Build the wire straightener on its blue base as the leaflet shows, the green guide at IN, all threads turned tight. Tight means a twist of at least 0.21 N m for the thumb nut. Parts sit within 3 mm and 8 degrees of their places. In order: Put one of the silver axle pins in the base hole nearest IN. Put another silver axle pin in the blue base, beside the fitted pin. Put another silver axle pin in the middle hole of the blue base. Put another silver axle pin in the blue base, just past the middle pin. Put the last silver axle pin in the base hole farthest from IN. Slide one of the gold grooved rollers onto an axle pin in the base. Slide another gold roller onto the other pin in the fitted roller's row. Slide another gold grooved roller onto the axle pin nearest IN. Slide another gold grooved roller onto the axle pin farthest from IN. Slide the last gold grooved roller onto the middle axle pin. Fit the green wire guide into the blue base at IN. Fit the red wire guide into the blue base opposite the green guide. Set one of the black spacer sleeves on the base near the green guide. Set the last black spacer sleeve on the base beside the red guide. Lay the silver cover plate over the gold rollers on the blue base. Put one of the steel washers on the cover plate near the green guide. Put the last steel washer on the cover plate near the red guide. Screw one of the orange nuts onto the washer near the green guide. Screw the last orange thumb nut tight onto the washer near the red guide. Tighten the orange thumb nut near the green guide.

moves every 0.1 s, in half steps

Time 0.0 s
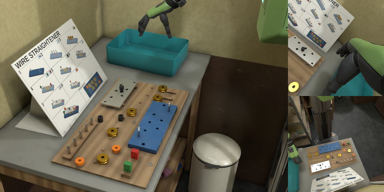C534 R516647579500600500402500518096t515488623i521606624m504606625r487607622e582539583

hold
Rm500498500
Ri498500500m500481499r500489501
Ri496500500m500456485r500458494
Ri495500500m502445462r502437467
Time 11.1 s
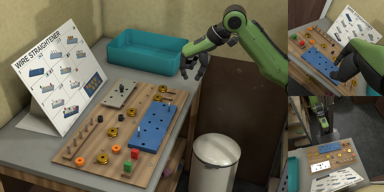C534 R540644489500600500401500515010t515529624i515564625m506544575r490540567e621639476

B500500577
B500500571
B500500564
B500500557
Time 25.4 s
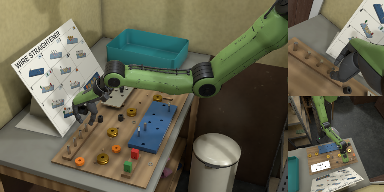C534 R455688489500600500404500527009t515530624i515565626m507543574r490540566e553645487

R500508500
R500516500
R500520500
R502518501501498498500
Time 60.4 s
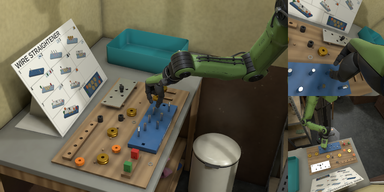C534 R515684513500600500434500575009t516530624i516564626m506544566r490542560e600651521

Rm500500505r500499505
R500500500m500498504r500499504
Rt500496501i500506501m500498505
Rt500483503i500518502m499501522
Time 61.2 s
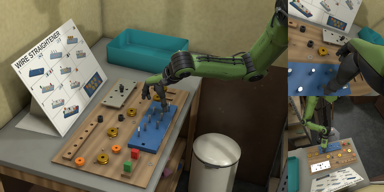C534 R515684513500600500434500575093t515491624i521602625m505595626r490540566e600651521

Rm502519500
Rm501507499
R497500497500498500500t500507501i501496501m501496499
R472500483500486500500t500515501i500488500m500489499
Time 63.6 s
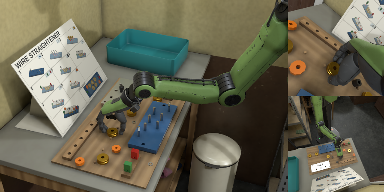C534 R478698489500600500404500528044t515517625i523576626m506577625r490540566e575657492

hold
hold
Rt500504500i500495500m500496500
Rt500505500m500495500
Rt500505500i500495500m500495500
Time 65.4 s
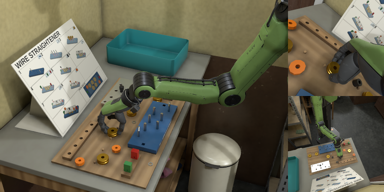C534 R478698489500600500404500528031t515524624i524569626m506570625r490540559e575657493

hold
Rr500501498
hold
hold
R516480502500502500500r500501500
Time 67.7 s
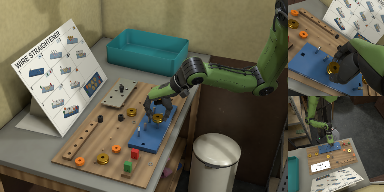C534 R517684492500600500408500539031t515524624i524569626m506570625r490543556e606657509

R500504500
R501502498
R501502498
R501504498500498500500
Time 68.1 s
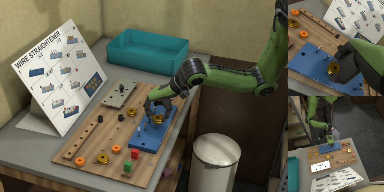C534 R517685492500600500408500539031t515524624i524569626m506570625r490543556e606657509

R500504500
R500504500
R500502500
R501504498
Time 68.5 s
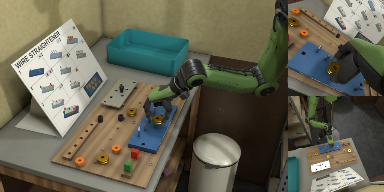C534 R517686492500600500408500538031t515524624i524569626m506570625r490543556e607657509

R501504498
R500506500500498500500
R500508500
R500510500500498500500
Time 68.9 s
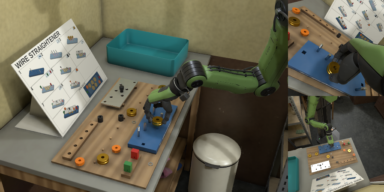C534 R517688492500600500407500537031t515524624i524569626m506570625r490543556e607657509

R501510498500498500500
R501510498500498500500
R500508500500498500500
R500508500
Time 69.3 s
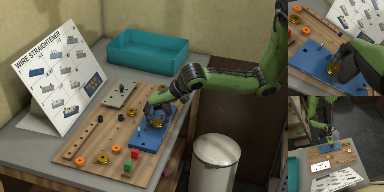C534 R517690492500600500407500536031t515524624i524569626m506570625r490543556e608658509

R500508500500498500500
R501510498500498500500
R501510498500498500500
R500508500500498500500
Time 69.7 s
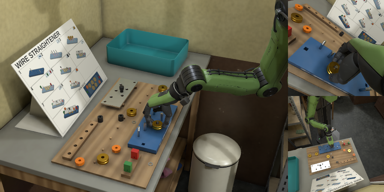C534 R517692492500600500406500535031t515524624i524569626m506570625r490543556e609658508

R500508500
R500506500500498500500
hold
hold
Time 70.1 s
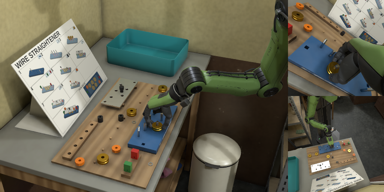C534 R517693492500600500406500534031t515524624i524569626m506570625r490543556e609658508

hold
Rt500506499i500496499m500497499
Rt501500500i500499500m500499500
R501496498t500499500i500502500m500502500
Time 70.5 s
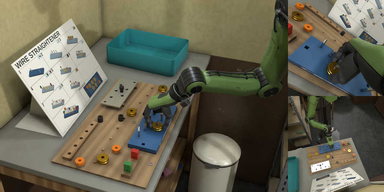C534 R517693492500600500406500534033t515522624i524570626m506570625r490543556e609658508

R500490500t500498500i500503500m500503500
R499472502500506500500t500497500i500504500m500504500
R498458506500512500500t500494500i500507500m500505500r500499502
R489460522500520500500t500496500i500505500r500499505
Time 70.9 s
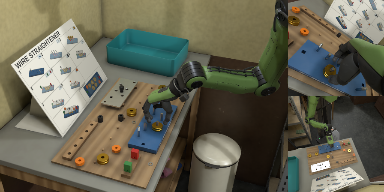C534 R517687493500600500408500539043t515518624i524576626m506575625r490542557e607657509

R481470538500526500500r500497506
R475480548500530500500r500498506
R476486551500532500500r500499505
R476488551500532500500
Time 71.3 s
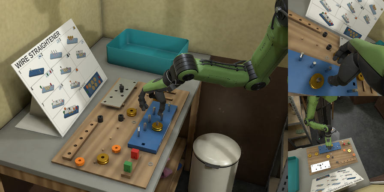C534 R512683502500600500418500558045t515517624i524577626m506577625r490540565e600655514

R477490549501530498500
R485492533501518498500
R495496513502506501500
R501498503
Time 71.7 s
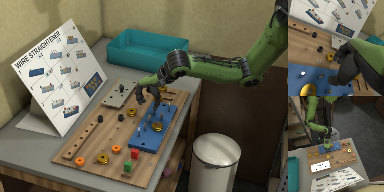C534 R509682507500600500425500566045t515517624i524577626m506577625r490540566e595653516

hold
R500500500500500500500
B500500490
B500500473
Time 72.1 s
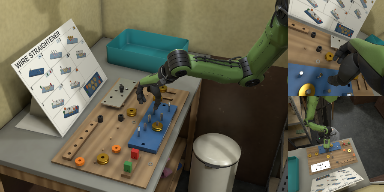C534 R510682509500600500426500568045t515517624i524577626m506577625r490540566e596653517

R502500501 B500500453
B500500441
R504500501 B500500437
B500500442
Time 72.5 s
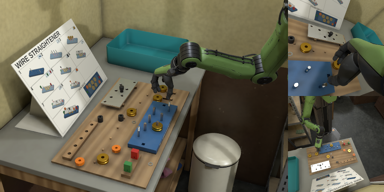C534 R525682528500600500438500579045t515517624i524577626m506577625r490540566e609653521

B500500454
R498498499 B500500472
hold
R496500499
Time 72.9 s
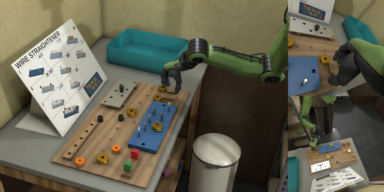C534 R531682535500600500444500583045t515517624i524577626m506577625r490540566e617653522

hold
hold
hold
hold
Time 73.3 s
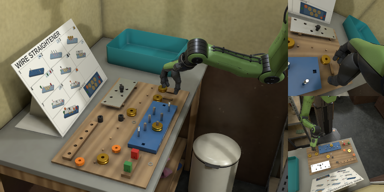C534 R531682535500600500444500583045t515517624i524577626m506577625r490540566e617653522

R494512526500510500500t500503500i500497500m500499500
R487524555500522500500t500507499i499495499m500497499r500500499
R483534575500528500500t500503500i500498500m500499500r500500501
R483536581500528500500t500499500i500501500
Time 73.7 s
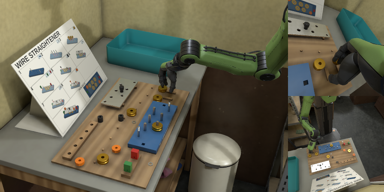C534 R528688546500600500457500590038t515521624i524574625m506575625r490540566e614652525

R485532576500526500500r500500501
R487526566500522500500
R490522554502516501500
R493520545502510501500
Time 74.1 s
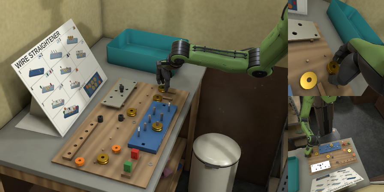C534 R525694559500600500470501595042t515518624i524576626m506575625r490540566e608649527

R498512527
hold
hold
hold
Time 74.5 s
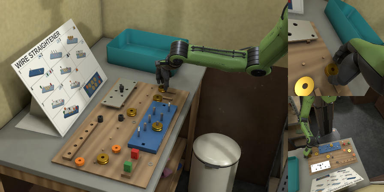C534 R525695561500600500471500596042t515518624i524576626m506575625r490540566e607649528

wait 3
R500500500
hold
hold
R500506500
R502512501500498500500
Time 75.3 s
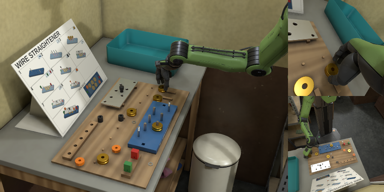C534 R525695561500600500471500596042t515518624i524576626m506575625r490540566e607649528

R503516499500496500500
R501514498500494500500
R500510500
hold
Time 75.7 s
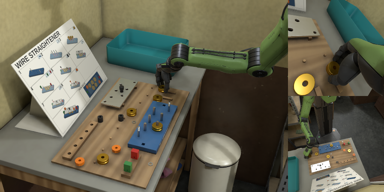C534 R526698561500600500468500595042t515518624i524576626m506575625r490540566e608649527

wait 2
Rt500505500i500494500m500495500
hold
Ri500494500m500495500
Rt500500501i500499500m500495500
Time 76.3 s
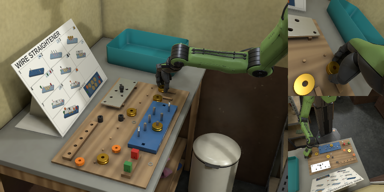C534 R526698561500600500468500595034t515522624i524571626m506570625r490540566e608649527

Rt500499500m500495500
Rm500498500
Rt500506499i500496499m500499499r500500499
Rt501511498i499494498m500497498r500500497
Rt500509499i499495499
Rt501509498i499495499m500496499r500500497
Rr500500497
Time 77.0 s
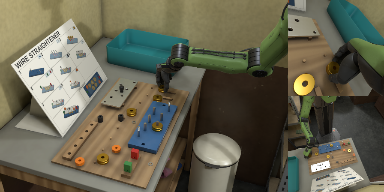C534 R526698561500600500468500595031t515523624i524569625m506568625r490540563e608649527

Rt501509498i500494499r500500497
Rr500500497
R500486496500504500500r500501497
R499462491500508500500t501510499i499494499
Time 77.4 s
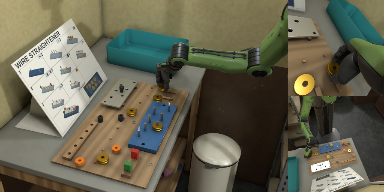C534 R526696561500600500470500595031t515523624i524569625m506568625r490541559e608649527

R498448473500502500500t501510498m500495498r500501498
R496454445500486500500t501511498r500501498
R496466423500470500500i499493498
R493476418500462500500t501512497m500495498r500501499
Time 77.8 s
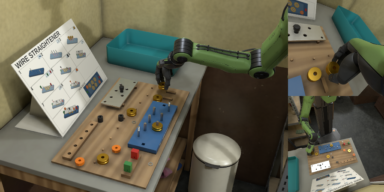C534 R525687550500600500458500591031t515523624i524569625m506568625r490542557e609650526

R493482418500462500500r500501499
R492484417500462500500
R492482415500462500500
R493482414500460500500
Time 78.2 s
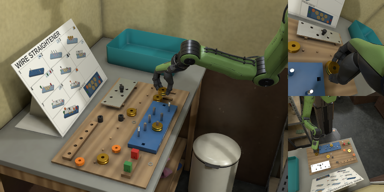C534 R524684533500600500435500576030t515523624i524569625m506568625r490543556e612654520

R493484414500462500500
R492490415500462500500
R492496415498462499500
R492504415500462500500
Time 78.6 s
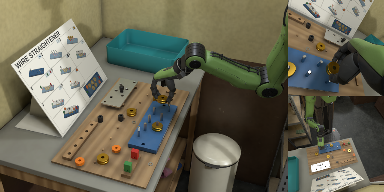C534 R522682516500600500416500555030t515523624i524569625m506568625r490543556e612659509

R495508421500464500500
R495512431500470500500
R496510451500478500500
R497506475
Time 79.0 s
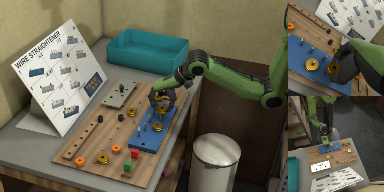C534 R521684504500600501407500537030t515523624i524569625m506568625r490543556e613663498

hold
hold
R501500498
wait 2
R501500498
hold
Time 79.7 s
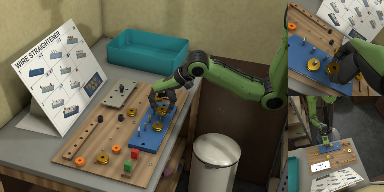C534 R521684504500600500407500537030t515523624i524569625m506568625r490543556e613663497

R501500498500500500500
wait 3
R500500500
R500502500
hold
R500502500
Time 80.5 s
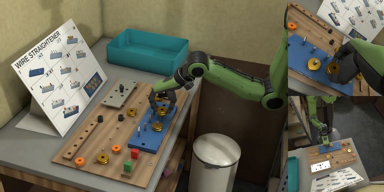C534 R521685504500600500407500537030t515523624i524569625m506568625r490543556e613663497

R500502500
R500504500
R500504500
R500504500
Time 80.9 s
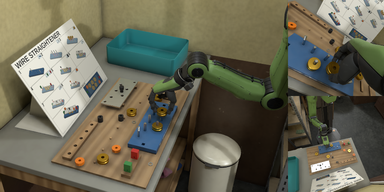C534 R521686504500600500407500537030t515523624i524569625m506568625r490543556e613663497

Rt502513497m500496499
R500502500
R500504500
R501506498
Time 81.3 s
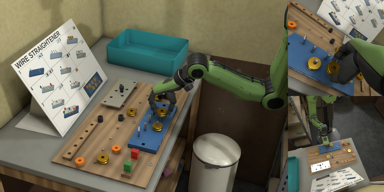C534 R521687504500600500407500537030t515523624i524569625m507568625r490543556e614663497

R501508498
R501508498
R500508500
R500508500500500500500
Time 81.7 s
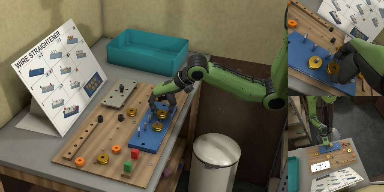C534 R521688504500600500407500537030t516523624i524569625m507568625r490543556e614663497

R500510500500498500500
R501510498
R501508498
R500508500
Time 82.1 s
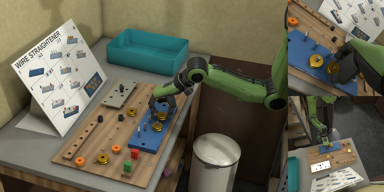C534 R521691504500600500407500536030t516523624i524569625m507568625r490543556e615663496

R500510500
R500510500
R501510498
R501508498500498500500
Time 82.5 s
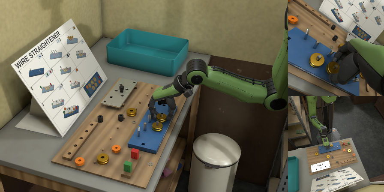C534 R521693504500600500407500536030t515523624i524569625m507568625r490543556e616663496

hold
hold
R500500500
hold
